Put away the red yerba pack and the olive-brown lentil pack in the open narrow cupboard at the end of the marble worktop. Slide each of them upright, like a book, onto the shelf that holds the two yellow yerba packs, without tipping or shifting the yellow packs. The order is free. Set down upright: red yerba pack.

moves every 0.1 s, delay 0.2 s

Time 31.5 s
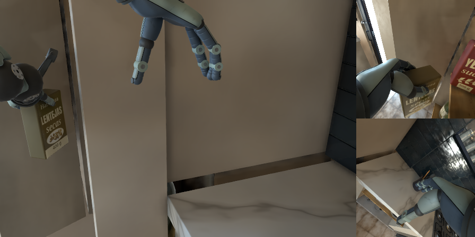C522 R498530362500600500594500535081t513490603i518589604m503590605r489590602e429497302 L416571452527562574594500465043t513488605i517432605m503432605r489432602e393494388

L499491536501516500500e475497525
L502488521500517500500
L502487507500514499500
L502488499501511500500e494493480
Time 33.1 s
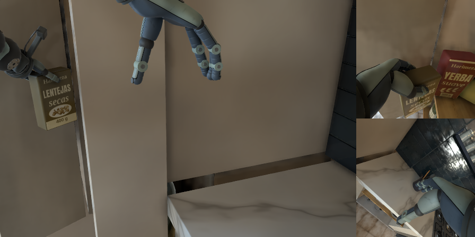C522 R498530362500600500594500535081t513490603i518589604m503590605r489590602e429497302 L417562470553562558574500433043t513488605i517432605m503432605r489432602e385490377

L499497497
L499497498
hold
hold
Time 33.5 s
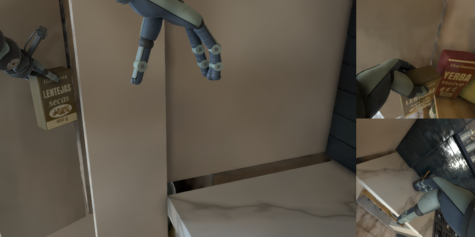C522 R498530362500600500594500535081t513490603i518589604m503590605r489590602e429497303 L417562469553562558574500433043t513488605i517432605m503432605r489432602e385490376

L502499498500503500500
L507500499500506500500
L513501500500509500500t501468491m501510498
L518502501500512500500e500500510
